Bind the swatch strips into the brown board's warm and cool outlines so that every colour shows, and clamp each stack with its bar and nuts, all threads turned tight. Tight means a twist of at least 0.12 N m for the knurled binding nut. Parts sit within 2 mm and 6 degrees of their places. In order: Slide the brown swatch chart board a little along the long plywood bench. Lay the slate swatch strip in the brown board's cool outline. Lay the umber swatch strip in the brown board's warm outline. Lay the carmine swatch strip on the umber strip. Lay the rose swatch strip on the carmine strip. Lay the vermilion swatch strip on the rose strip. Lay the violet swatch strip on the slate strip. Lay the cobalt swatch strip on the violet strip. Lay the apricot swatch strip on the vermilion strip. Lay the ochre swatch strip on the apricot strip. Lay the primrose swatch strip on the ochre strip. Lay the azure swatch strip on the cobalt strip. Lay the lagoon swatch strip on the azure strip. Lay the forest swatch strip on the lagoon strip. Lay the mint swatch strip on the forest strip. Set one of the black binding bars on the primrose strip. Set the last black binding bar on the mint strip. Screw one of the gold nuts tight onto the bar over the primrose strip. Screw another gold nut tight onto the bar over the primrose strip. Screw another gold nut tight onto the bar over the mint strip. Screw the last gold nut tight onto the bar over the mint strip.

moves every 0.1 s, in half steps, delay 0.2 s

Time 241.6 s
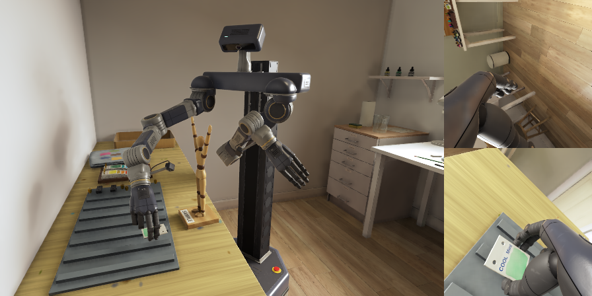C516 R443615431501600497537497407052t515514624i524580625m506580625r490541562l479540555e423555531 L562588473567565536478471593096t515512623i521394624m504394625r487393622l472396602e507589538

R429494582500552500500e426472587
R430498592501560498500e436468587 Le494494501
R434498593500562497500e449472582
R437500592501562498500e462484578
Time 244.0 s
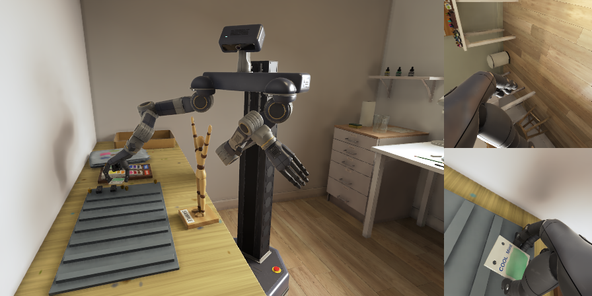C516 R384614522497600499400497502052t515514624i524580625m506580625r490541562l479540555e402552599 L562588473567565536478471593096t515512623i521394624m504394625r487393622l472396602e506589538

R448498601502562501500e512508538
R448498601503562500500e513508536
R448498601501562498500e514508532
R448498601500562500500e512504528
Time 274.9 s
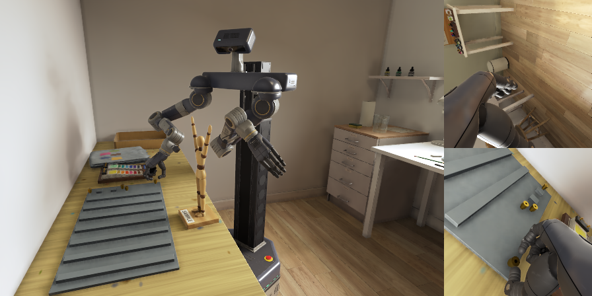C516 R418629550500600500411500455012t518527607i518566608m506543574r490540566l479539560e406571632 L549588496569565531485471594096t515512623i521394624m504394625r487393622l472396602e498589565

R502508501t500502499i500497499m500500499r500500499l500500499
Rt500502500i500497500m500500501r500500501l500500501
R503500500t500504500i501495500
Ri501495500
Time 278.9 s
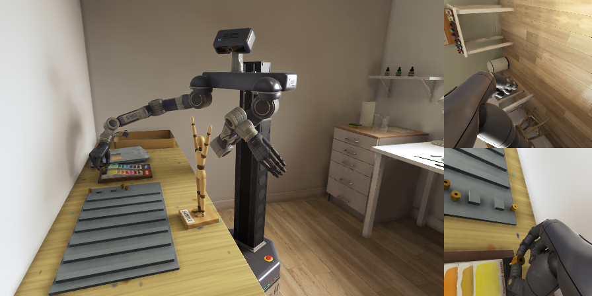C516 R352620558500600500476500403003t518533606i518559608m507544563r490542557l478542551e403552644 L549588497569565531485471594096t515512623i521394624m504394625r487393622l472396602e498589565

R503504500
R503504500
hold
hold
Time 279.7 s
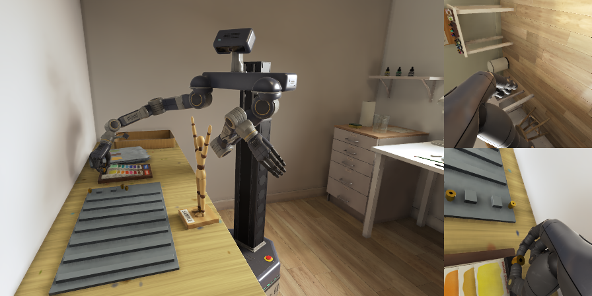C516 R352621558500600500461500408004t518533606i519559607m507544563r490543556l478542551e402547644 L549588497569565531485471594096t515512623i521394624m504394625r487393622l472396602e498589565

R508504503500552500500e490452486
R508504503501550498500t502514493e495488489
R506504502501550498500e501526498
R507504500500552500500t501513493i502486492m500501499e504554498
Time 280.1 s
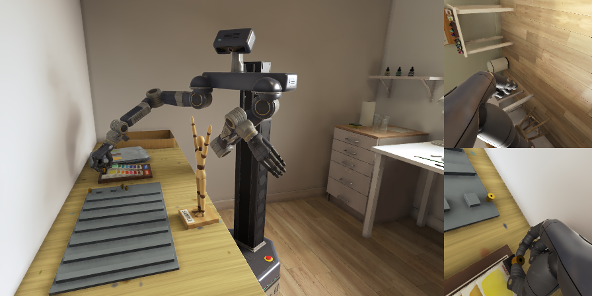C516 R352621558500600500429500429003t517533606i519559608m507544563r490543556l478542551e400538643 L549588496569565531485471594096t515512623i521394624m504394625r487393622l472396602e499589566

R507504500502568501500t501512494i502487493e504568488
R507504500501588498500
R508504499500600500500e485542431
R508504496502604501500t502512494
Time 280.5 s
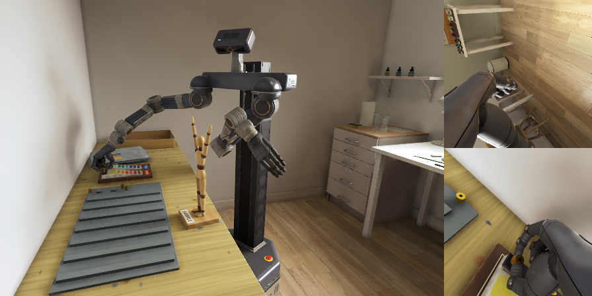C516 R352621559501600500404501473004t517533606i522558608m506545562r490543556l478542551e401550640 L549588497569565531485471595096t515512623i521394624m504394625r487393622l472396602e498589565

R506502495500606500500e484526398
R506502495500606500500t502511495i499488493e490522393
R506502495501574498500t501505498i500495498e497514422
R505502496501526498500t500499500i501500500
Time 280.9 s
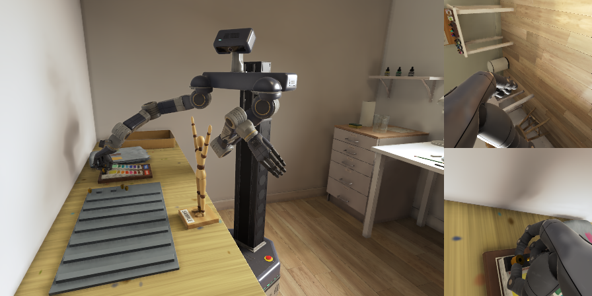C516 R353621559500600500417500555004t518533606i518559608m506545562r490543556l478542551e397556620 L549588497569565531485471595096t515512623i521394624m504394625r487393622l472396602e498589565

R504502498500472500500t500498500i503501500
R503502500500426500500t500496500i502503499e503488568
R502500501500402500500t500496500i501503499
R503498502498396499500t500498500e514478594
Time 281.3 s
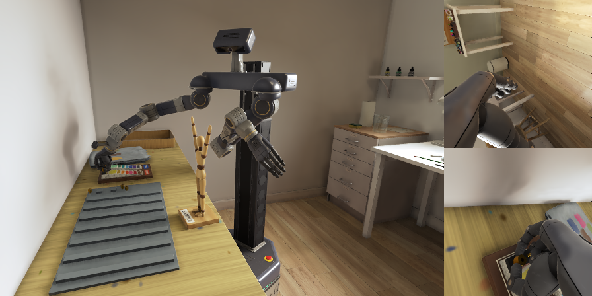C516 R353622558500600500407500537006t517531606i521560608m506545562r490543556l478542551e398555624 L549588496569565531485471594096t515512623i521394624m504394625r487393622l472396602e499589565

R502496501498398499500i498503500m500499504r500499502l501498502
R502498501500400500500t500501500m500499506r500497504l501497503e514460566
R502498501500412500500r500498506l501498505e507452542
R499496502497430500500i498500500m500500506r500499503
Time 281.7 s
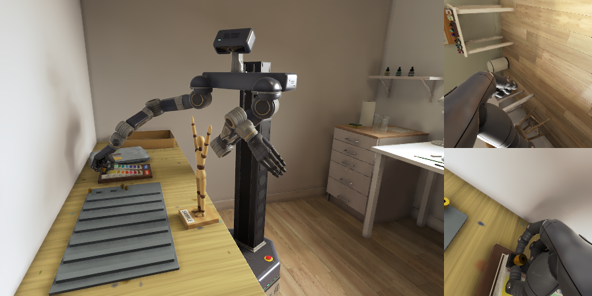C516 R353622558501600501408501461010t517529606i520564608m507544566r490542558l478540553e401549641 L549588497569565531485471594096t515512623i521394624m504394625r487393622l472396602e498589565

R497496500497442500500i498500500m500500505r500500502
R499498502500446500500t500503500i498498500m500499506r500500505l500500504
R500496500500444500500t500502499m500499503r500500504
R501496498499444502500t501509496i501492496m500499500r500500502l500500501
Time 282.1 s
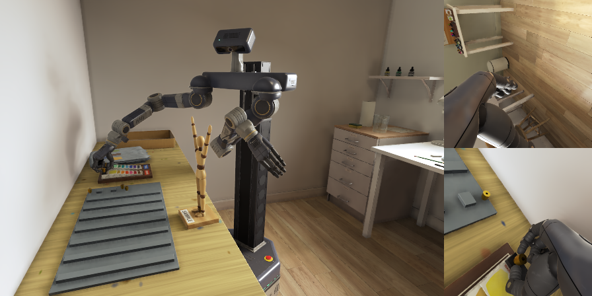C516 R352622559501600501440501420007t517531606i518563608m507544573r490540564l478539558e402545645 L549588497569565531485471594096t515512623i521394624m504394625r487393622l472396602e499589565

R501498498499444502500t500502500i500498500m500500501r500500501l500500501
R503498500498454499500t501508497i502492497m500500499r500500499l501500499e506552487
R503498500500496500500t502515493i503486493m500500497r500500497l501501498
R504500501502540501500t502519489i504482489
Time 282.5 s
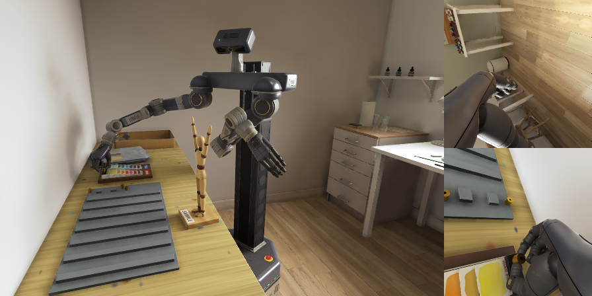C516 R352622558501600500470500405002t518534606i519560607m507543573r490540565l479539559e404554644 L549588497569565531485471594096t515512623i521394624m504394625r487393622l472396602e498589565

R504498501502558501500t502515491i502486491m500500497r500500497l501500497e497466510
R507498500500560500500t502514493i499486493m500500497r500500497l501500498e501492506
R504498501500562500500t503512494i502488494m500500497l500500498e509530501
R504496498500564500500t502510496i502490496m500500497r500500497l500500498e515562493
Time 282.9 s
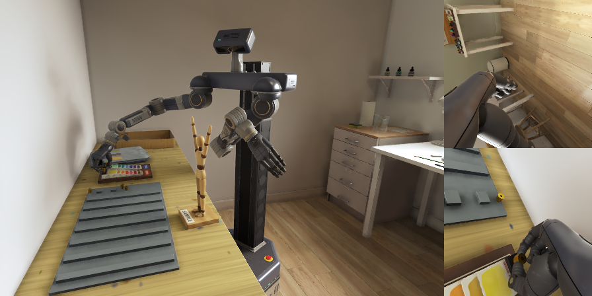C516 R352622559501600501438501422000t517536605i518559606m507543570r490540562l479539556e404551646 L549588496569565531485471594096t515512623i521394624m504394625r487393622l472396602e498589565

R504498498499572502500t503507496i501492496m500500497l500500498e516580477
R504498498500586503500t502506497i501494497m500500497r500501497l500501498
R504498498502598501500t502504498i500496498m500500497l500501498
R504498498502604501500t501503499i500497499m500501498
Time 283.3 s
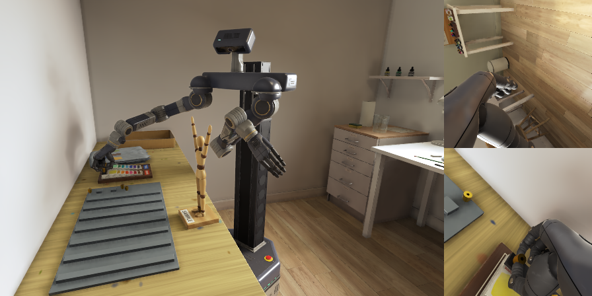C516 R353622559501600500406500466001t517535606i519559607m507543566r490540559l479540553e406565642 L549588497569565531485471595096t515512623i521394624m504394625r487393622l472396602e498589565

R504498498502606501500t501503499i500498499r500501499l500501499e482516401
R504498498503606500500t501502499e480500393
R504498498503588500500t501502499i500499499e486490406
R504498498501546498500t500501500i500499500l500499500
